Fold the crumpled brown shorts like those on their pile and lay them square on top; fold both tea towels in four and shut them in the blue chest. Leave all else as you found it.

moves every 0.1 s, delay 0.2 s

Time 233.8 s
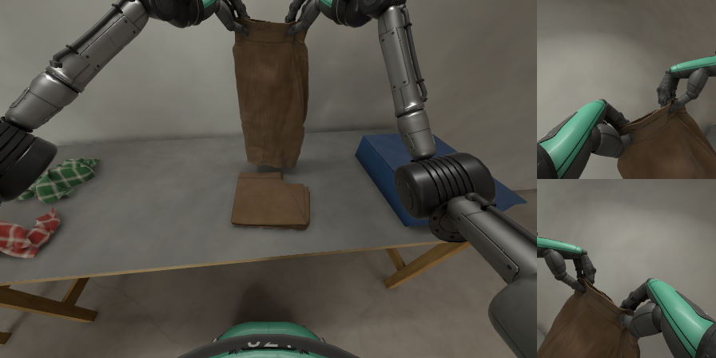C545 R514512399449567554474428565000t514540623i522554626m506555627r487547622l472549609e568553299 L485512399551567554474572436000t517458623i521442627m503445625r488453619l473451610e411534294 E500542

hold
hold
hold
hold
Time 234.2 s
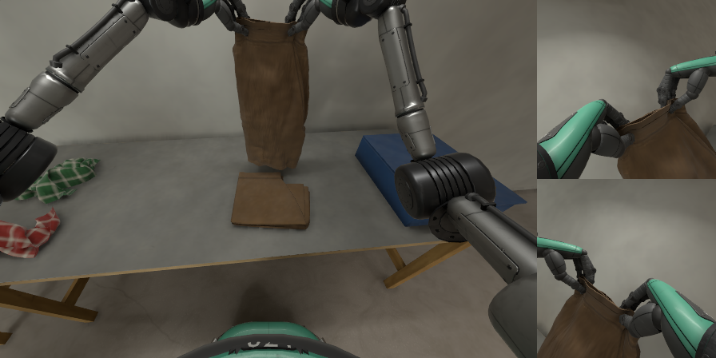C545 R514512399449567554474428565000t514540623i522554626m506555627r487547622l472549609e568553299 L485512399551567554474572436000t517458623i521442627m503445625r488453619l473451610e411534294 E500542

hold
hold
hold
hold
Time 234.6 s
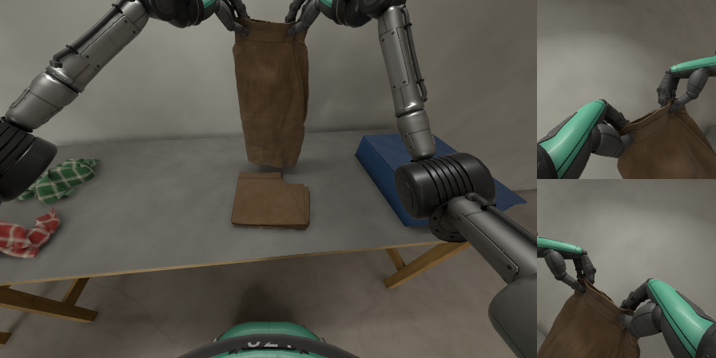C545 R514512399449567554474428565000t514540623i522554626m506555627r487547622l472549609e568553299 L485512399551567554474572436000t517458623i521442627m503445625r488453619l473451610e411534294 E500542

hold
hold
hold
hold
